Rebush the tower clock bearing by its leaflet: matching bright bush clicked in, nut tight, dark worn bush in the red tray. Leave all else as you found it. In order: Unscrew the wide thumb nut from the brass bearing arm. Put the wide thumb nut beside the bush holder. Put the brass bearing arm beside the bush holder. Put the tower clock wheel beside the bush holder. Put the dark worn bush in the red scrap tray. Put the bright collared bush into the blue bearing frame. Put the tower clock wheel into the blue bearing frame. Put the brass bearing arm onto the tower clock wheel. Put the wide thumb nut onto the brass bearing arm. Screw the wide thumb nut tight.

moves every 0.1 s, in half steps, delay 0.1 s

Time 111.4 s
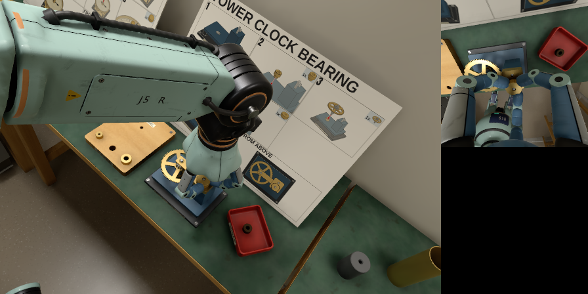C554 R522632319501600500519500402018t500482631i516504631m490513631e449543278

Ri474495479m515475479
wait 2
Ri476493481m515475479
R498498501t500514491i483493487m515483484
Rt500504498i494498497m504494497
R498496501499500502500t500499500i501500500m499500500
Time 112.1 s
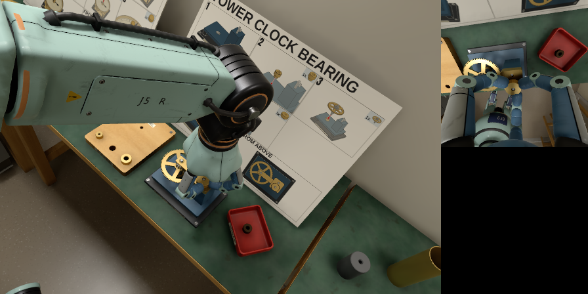C554 R522632319501600500523500403018t500481632i514508631m489512631e449543278

Rt500497500i502502500m497501500
R498496501t500495499i504503499m495502499
R498494499t500486503i515510505m482507505
R499488498t500484507i520513508m478507508
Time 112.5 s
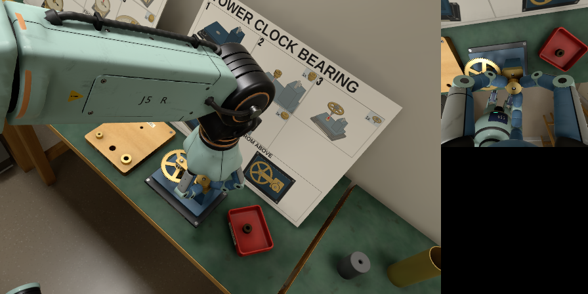C554 R522632319500600500523500403025t500478632i517509631m486514631e449543278

R494474492t500489506i514509507m484504507
R486462484i505503503m494501503
R471452467m499499501
R462448457
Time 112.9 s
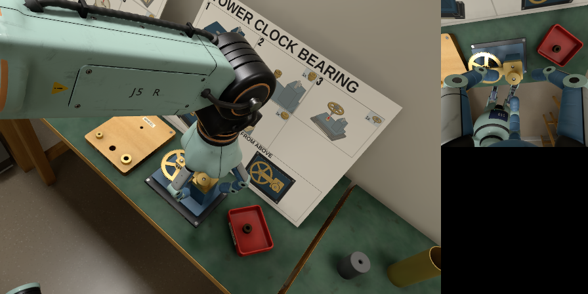C554 R520626317500600500523500403061t500463638i534520639m467520639e446540276

R469448463
R482456476
R492472492t500499501
R499484498
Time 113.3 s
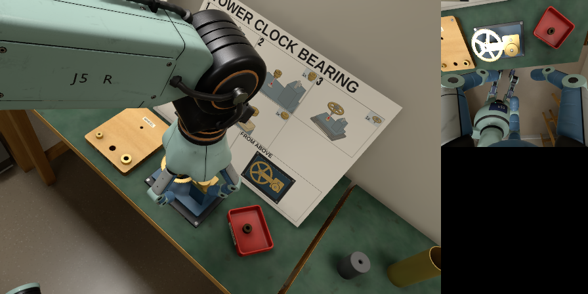C554 R514615310500600501523500403060t500463638i533519639m467519639e438533271

R500492500
hold
hold
hold
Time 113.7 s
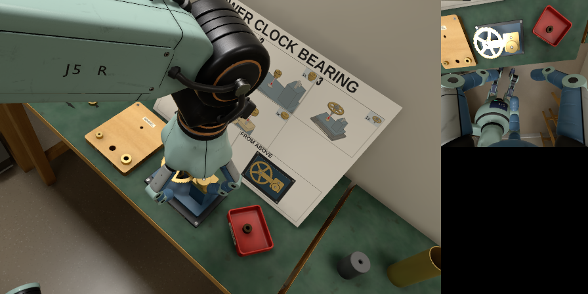C554 R513613310500600500523500403060t500462639i533519639m467519639e438533270

hold
hold
hold
hold
